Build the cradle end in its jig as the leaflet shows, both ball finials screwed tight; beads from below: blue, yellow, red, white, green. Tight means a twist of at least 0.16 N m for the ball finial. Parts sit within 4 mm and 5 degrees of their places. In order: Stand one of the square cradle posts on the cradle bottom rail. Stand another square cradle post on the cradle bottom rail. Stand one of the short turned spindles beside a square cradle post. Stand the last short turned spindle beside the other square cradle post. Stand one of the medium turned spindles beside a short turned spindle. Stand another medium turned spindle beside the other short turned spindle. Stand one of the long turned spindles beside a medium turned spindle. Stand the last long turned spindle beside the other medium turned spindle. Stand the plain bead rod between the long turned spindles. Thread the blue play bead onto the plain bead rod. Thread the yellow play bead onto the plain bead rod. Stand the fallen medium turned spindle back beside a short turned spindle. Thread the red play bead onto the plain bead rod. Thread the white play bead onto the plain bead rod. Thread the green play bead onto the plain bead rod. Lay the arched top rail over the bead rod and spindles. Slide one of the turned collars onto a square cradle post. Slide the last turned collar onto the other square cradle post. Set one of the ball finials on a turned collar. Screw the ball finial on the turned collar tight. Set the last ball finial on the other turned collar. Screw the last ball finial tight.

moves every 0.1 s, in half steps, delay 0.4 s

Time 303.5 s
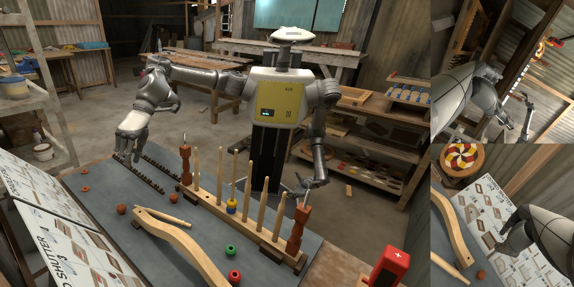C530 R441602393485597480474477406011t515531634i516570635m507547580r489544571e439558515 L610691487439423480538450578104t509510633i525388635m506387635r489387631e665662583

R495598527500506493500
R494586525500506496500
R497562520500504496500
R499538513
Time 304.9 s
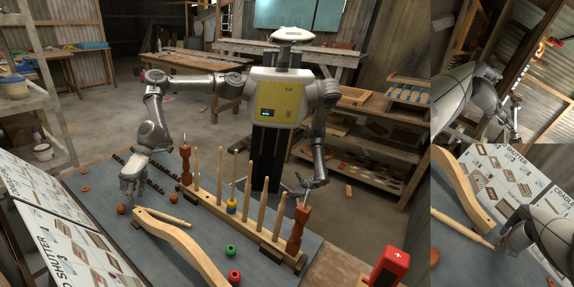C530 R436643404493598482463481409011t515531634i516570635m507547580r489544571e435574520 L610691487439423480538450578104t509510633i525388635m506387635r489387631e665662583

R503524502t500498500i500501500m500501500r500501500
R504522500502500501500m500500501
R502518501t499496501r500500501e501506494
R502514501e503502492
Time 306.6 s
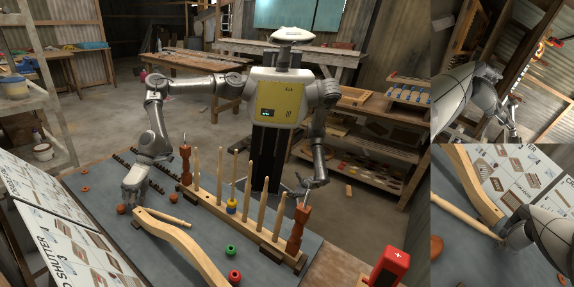C530 R436653404494599486462485409004t516536635i517565636m506547580r489543571e435578518 L610691487439423480538450578104t509510633i525388635m506387635r489387631e665662583

Rt501507497i501494497m500500499r500500499
Rt501511496i502490496m500500497r500500497
Rt502514495i502489496m500500496
Rt501513496r500500497
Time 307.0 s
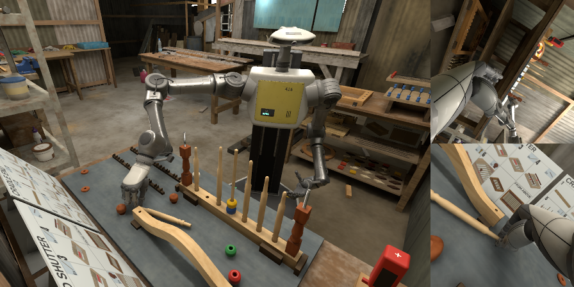C530 R436653404494599486462485409000t516539636i517561637m506547580r489543571e435578517 L610691487439423480538450578104t509510633i525388635m506387635r489387631e665662583

Rt501513496m500500497r500500497
Rt501512496i502489496m500500497r500500497
Rt501512496m500500497r500500497
Rt501512496m500500497r500501497
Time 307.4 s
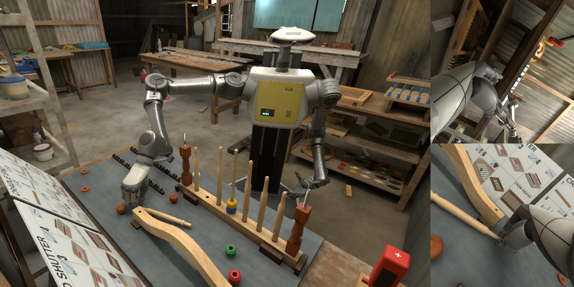C530 R436653404494599486462485409000t517540634i518560636m506547577r489544568e435578517 L610691487439423480538450578104t509510633i525388635m506387635r489387631e665662583

hold
Rt501512496m500500497r500501497
R503498507500504500500
R504496512500506500500t501512496m500500497r500501498
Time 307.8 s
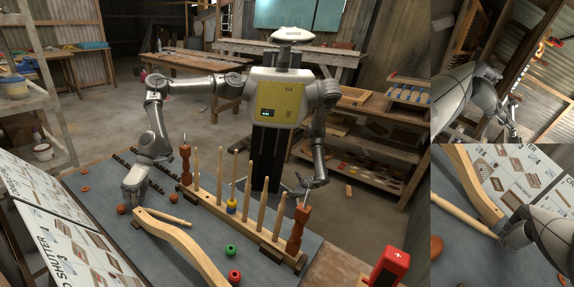C530 R436653404494599486462484409000t517540634i518560636m507547573r489544564e435578517 L610691487439423480538450578104t509510633i525388635m506387635r489387631e665662583

R505492518500510500500
R505490522500512500500t501512496m500501498r499502499
R503492525500514500500
R500496531500516500500
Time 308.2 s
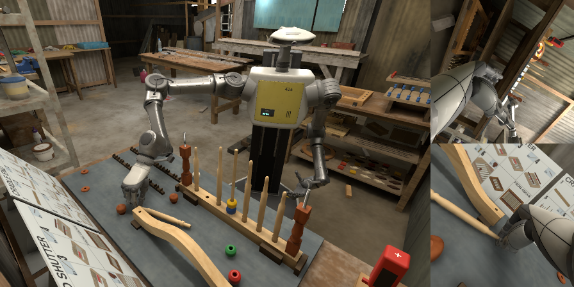C530 R436653405493599486460485410000t517540634i518560636m507547570r489545561e435578518 L610691487439423480538450578104t509510633i525388635m506387635r489387631e665662583

R490496539500516500500
R480496547500516500500
R473498551500514500500
R466498550500512500500
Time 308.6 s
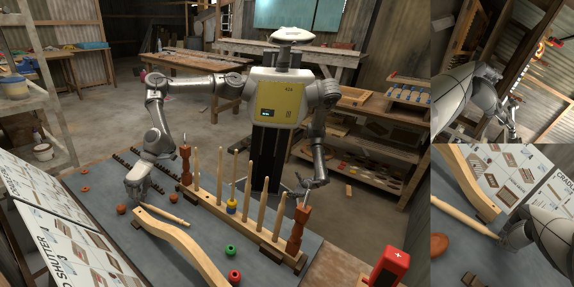C530 R436652410492599487450485415000t517540634i518560636m507548568r488547560e434577522 L610691487439423480538450578104t509510633i525388635m506387635r489387631e665662583

R461498547500508500500
R456498543500504500500
R454498544502504501500
R455496542
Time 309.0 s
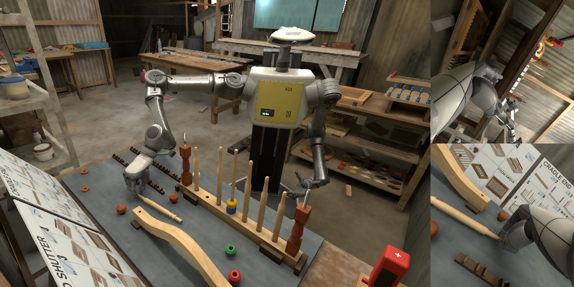C530 R430652421491599487441484421000t517540634i518560636m507548568r488547560e432575530 L610691487439423480538450578104t509510633i525388635m506387635r489387631e665662583

R459498538500502500500
R464498534
R473500528500502500500
R481500519
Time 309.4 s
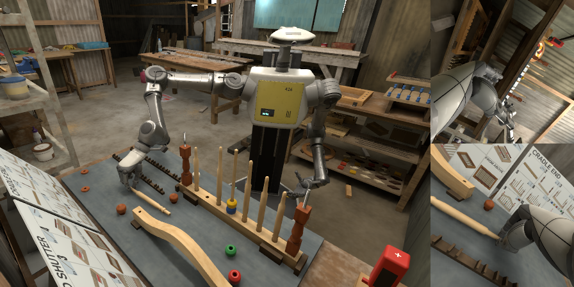C530 R420652430490599488439485422000t517540634i518560636m507548568r488547560e431572538 L610691487439423480538450578104t509510633i525388635m506387635r489387631e665662583

R487502513
R495500508t502509497i501492497
R500498504t500503499i500497499
Rt500499500i500501500
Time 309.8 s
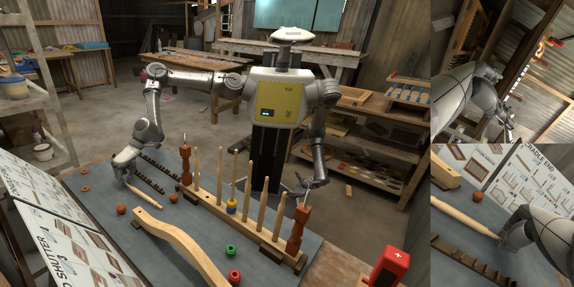C530 R413653436490599488438484423000t517540634i518560636m507548568r488547560e431570543 L610691487439423480538450578104t509510633i525388635m506387635r489387631e665662583

hold
Rt500499500i500501500
Ri500501500
Rt500497500i500503500
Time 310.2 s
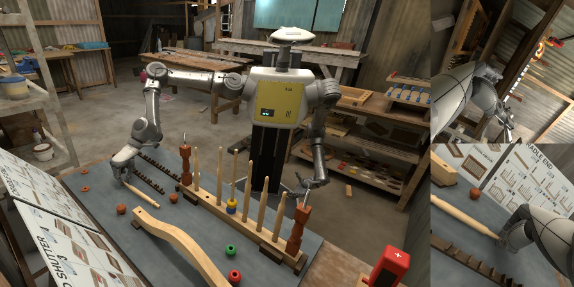C530 R412653437490599488438485423000t517539634i518561636m507548568r488547560e431570544 L610691487439423480538450578104t509510633i525388635m506387635r489387631e665662583

Rt499493500i499507500m500500502r500499503
Rt498489500i498509500m500497505r501497507
Rt498489500m500499507r501497507
Rt498491500m500500504r500498507
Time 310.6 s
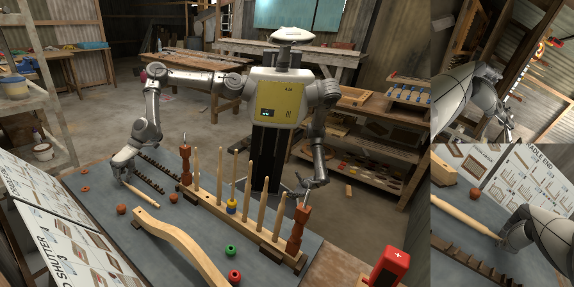C530 R412653437490599488438485423002t516538634i518563636m507548568r488547560e431570544 L610691487439423480538450578104t509510633i525388635m506387635r489387631e665662583

Rt499493500m500500502
R502496501m500500502r500500503
R502482501
R502462501t500498500m500500502
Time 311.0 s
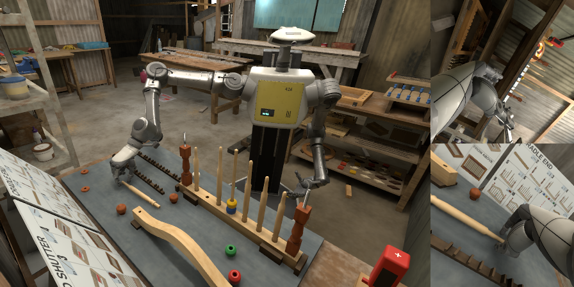C530 R412653437490599488438485423015t515529634i516572636m507547575r489544568e431570544 L610691487439423480538450578104t509510633i525388635m506387635r489387631e665662583

R503440502t501504500m500500502
R503428502t501505500m500500502
R502440501m500500503
R502462501
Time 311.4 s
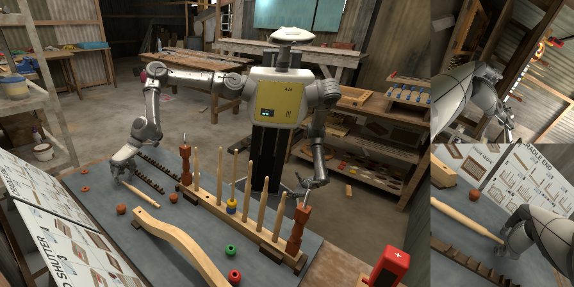C530 R412649437490599488438485423019t514524634i516572636m507546576r489544571e431568545 L610691487439423480538450578104t509510633i525388635m506387635r489387631e665662583

R502482501m500501502
hold
hold
Rt500501500
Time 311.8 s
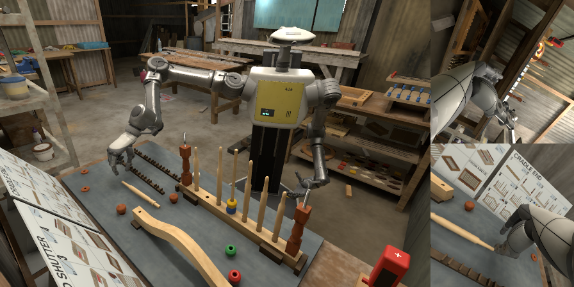C530 R412638437490599488438485423014t515529634i516572636m507546579r489544571e432564548 L610691487439423480538450578104t509510633i525388635m506387635r489387631e665662583

hold
Rt499496501i500505501m499500504
Rt497484503i500519502m499505524
Rt495472501i506531501m498529546
Rt495470499i506531498m498553547
Rt496476496i507520496m498552527
Rt498487497i505509497m503537507
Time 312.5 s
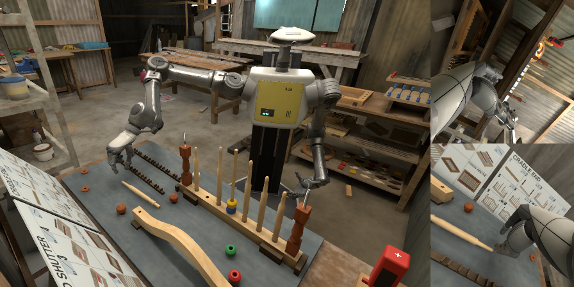C530 R412637437490599488438485423018t515527635i516576637m507547583r489544571e432563548 L610691487439423480538450578104t509510633i525388635m506387635r489387631e665662583

Rm503518500
Ri502504499
R504498500t500501500i501503499m501496500
R511500493t501505500i500499499m500491500e500498488
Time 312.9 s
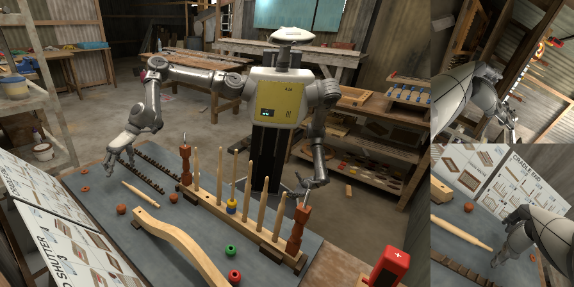C530 R412637437490599488438485423096t509492634i523609636m504600635r489544571e432563548 L610691487439423480538450578104t509510633i525388635m506387635r489387631e665662583

R522502483503500499500t501508501i500493500m500488500
R542508467504498498500t501509500i500491500m500489500
R558514456505496496500t502510500i500490500m500489500
R563514452506496494500t502510500i500490500m500490500
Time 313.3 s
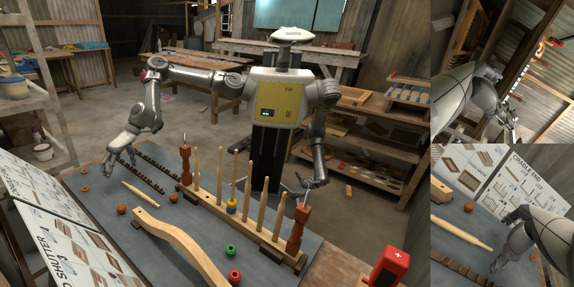C530 R412637437490599488438485423102t509491633i526611635m507608635r489544571e432563547 L610691487439423480538450578104t509510633i525388635m506387635r489387631e665662583

R560514457506498494500t502510500i500490500m500490500
R543508468504498498500t502510500i500490500m500489500
R526504481503498499500t502511500i500489500m500489500
R514500492t502511500i500489500m500489500
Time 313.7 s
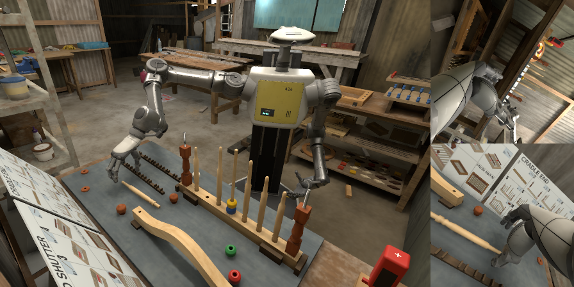C530 R422640429493599491439489422077t511503634i525598635m507594635r489544571e432567537 L610691487439423480538450578104t509510633i525388635m506387635r489387631e665662583

Rt502510500i500489500m500494500
Rt501509501i500489500m500495500
Rt501508501i500495500m500496500
Rt500502500i500496500m500497500
